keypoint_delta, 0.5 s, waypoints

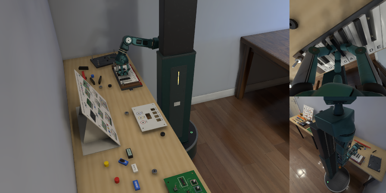R -186 905 1582, 1 100 4, 69 -4 72, 12, tips 0 -13 150, 14 8 152, -11 6 151. Base. Camera 954, -2 58 82, 100 3 0

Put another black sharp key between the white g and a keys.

R500498498492500491508500509t500493503i503502500m493504502
